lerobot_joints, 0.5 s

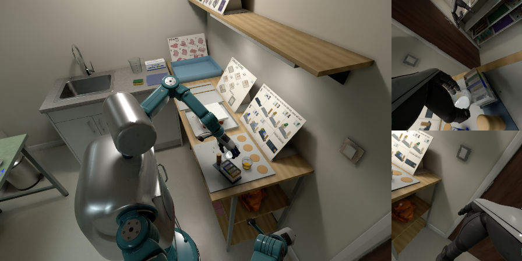R joints 103 73 -109 114 69 -42 55, 495 -293 1027, 0 28 -96, 100 2 0, 71, tips 15 -12 123, 16 105 124, 6 43 74. L joints 116 46 -122 115 70 -36 25, 490 147 1028, 14 11 -98, -61 79 0, 48, tips 15 -14 124, 21 -77 125, 4 -77 125. Torso joints 356. Base. Camera 183 -503 1832, 16 73 -66, 96 -26 -6
{"right_j1.pos": 103.4, "right_j2.pos": 73.1, "right_j3.pos": -108.5, "right_j4.pos": 114.3, "right_j5.pos": 69.2, "right_j6.pos": -42.5, "right_j7.pos": 54.6, "right_grip.pos": 74, "right_thumb_x.pos": 15.4, "right_thumb_y.pos": -11.9, "right_thumb_z.pos": 123.1, "right_index_x.pos": 15.8, "right_index_y.pos": 105.3, "right_index_z.pos": 123.8, "right_middle_x.pos": 5.9, "right_middle_y.pos": 43.3, "right_middle_z.pos": 74.2, "left_j1.pos": 115.7, "left_j2.pos": 45.7, "left_j3.pos": -122.4, "left_j4.pos": 115.1, "left_j5.pos": 69.6, "left_j6.pos": -35.9, "left_j7.pos": 25.4, "left_grip.pos": 50, "left_thumb_x.pos": 15.1, "left_thumb_y.pos": -14.3, "left_thumb_z.pos": 124.1, "left_index_x.pos": 21.2, "left_index_y.pos": -77.2, "left_index_z.pos": 125.1, "left_middle_x.pos": 4.4, "left_middle_y.pos": -77.1, "left_middle_z.pos": 125.0, "t1.pos": 356.1, "forward.pos": 0.0, "left.pos": 0.0, "turn_left.pos": 0.0}

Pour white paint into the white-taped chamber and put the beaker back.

{"right_j1.pos": 103.4, "right_j2.pos": 73.0, "right_j3.pos": -108.5, "right_j4.pos": 114.3, "right_j5.pos": 69.2, "right_j6.pos": -42.5, "right_j7.pos": 54.6, "right_grip.pos": 74, "right_thumb_x.pos": 15.2, "right_thumb_y.pos": -11.9, "right_thumb_z.pos": 123.3, "right_index_x.pos": 15.5, "right_index_y.pos": 104.7, "right_index_z.pos": 124.0, "right_middle_x.pos": 5.9, "right_middle_y.pos": 43.3, "right_middle_z.pos": 74.1, "left_j1.pos": 112.5, "left_j2.pos": 46.7, "left_j3.pos": -117.9, "left_j4.pos": 103.0, "left_j5.pos": 101.8, "left_j6.pos": -35.7, "left_j7.pos": -1.4, "left_grip.pos": 35, "left_thumb_x.pos": 16.1, "left_thumb_y.pos": -31.4, "left_thumb_z.pos": 121.4, "left_index_x.pos": 20.4, "left_index_y.pos": -66.3, "left_index_z.pos": 123.2, "left_middle_x.pos": 4.5, "left_middle_y.pos": -70.2, "left_middle_z.pos": 123.4, "t1.pos": 356.1, "forward.pos": 0.0, "left.pos": 0.1, "turn_left.pos": 0.0}
